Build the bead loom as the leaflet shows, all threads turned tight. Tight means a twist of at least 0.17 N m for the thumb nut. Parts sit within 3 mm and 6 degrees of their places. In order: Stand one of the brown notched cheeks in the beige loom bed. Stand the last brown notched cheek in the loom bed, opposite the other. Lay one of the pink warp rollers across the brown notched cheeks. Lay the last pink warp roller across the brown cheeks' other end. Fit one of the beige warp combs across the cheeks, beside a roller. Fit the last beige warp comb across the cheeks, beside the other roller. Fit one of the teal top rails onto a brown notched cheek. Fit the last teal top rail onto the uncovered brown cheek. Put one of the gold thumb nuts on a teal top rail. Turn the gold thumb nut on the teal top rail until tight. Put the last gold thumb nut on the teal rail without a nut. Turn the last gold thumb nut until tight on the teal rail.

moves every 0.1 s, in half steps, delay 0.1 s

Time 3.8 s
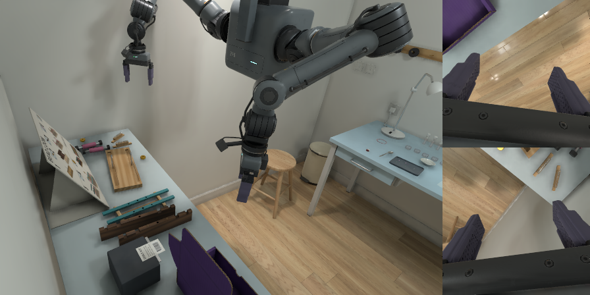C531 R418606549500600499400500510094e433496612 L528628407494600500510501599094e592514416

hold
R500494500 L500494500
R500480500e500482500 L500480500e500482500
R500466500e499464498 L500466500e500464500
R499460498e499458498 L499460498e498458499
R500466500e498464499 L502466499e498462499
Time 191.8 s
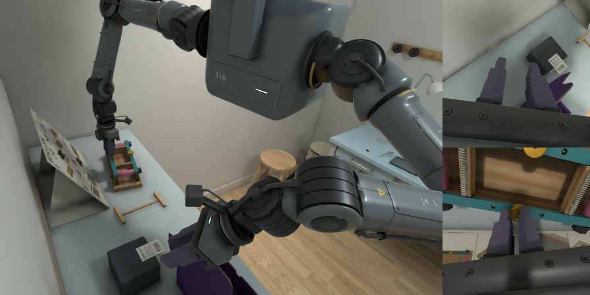C531 R398670497500600500568500427013e410530522 L487606332430571513517500598030e609566324

R508516498500522500528
R508506498
R508498498
R506496498
R501496502500502500500
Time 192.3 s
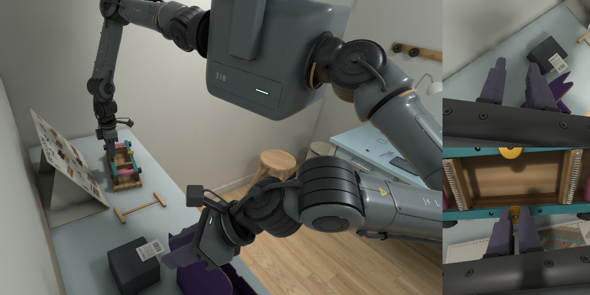C531 R399669497500600500555500416013e410529522 L487606332431571513517500598030e609566324

hold
hold
hold
hold
R502484501500496500500
R508466506500492500500
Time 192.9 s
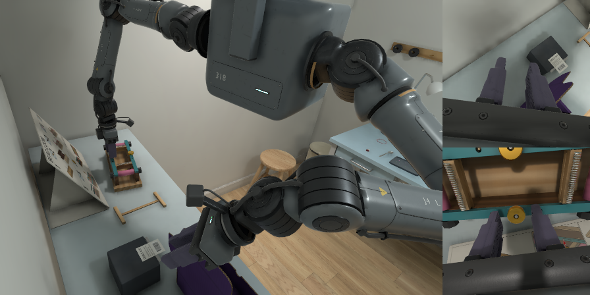C531 R399669497500600500554500416041e410529521 L487606332431571513517500598030e609566324

R517458516500484500500
R530456522500476500500e490436466
R535452527500472500500
R536450529500470500500
R538450528500468500500
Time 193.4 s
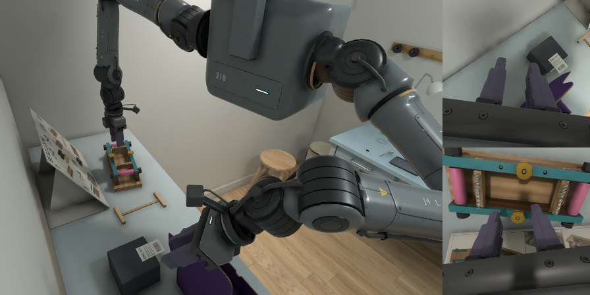C531 R406656502500600500570500429041e407513514 L487606332431571513517500598030e609566324

R537452526500468500500
R533454526499470498500
R530460524499474498500
R522470518500482500500
R516480510500488500500
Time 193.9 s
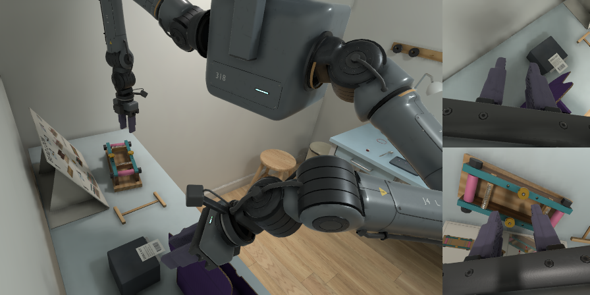C531 R415643510500600500587500451041e409499506 L487606332431571513518500598030e609566324

R507490504
hold
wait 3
R501502502
hold
hold
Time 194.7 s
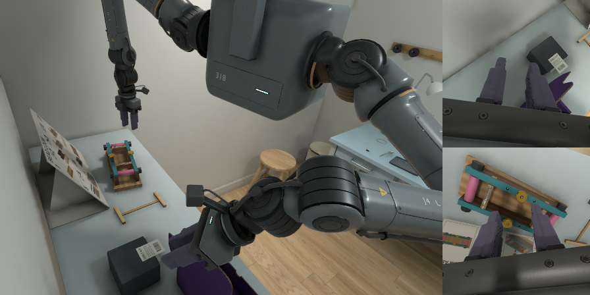C531 R417642511501600500589500454041e410496505 L487606332431571513517500598030e609566324

hold
hold
hold
hold
hold
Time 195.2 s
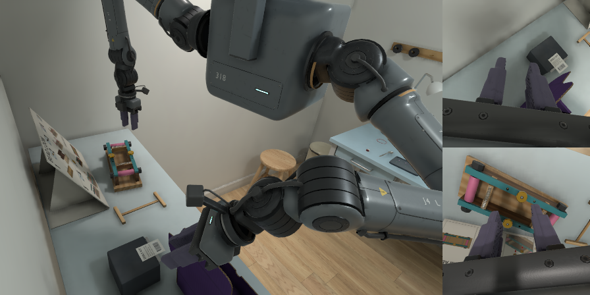C531 R417642511500600500589500454041e410496505 L487606332431571513517500598030e609566324

hold
hold
hold
hold
hold
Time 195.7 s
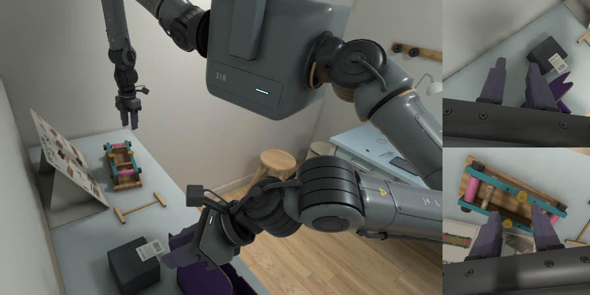C531 R417642511500600500589500454041e410496505 L487606332431571513517500598030e609566324

done
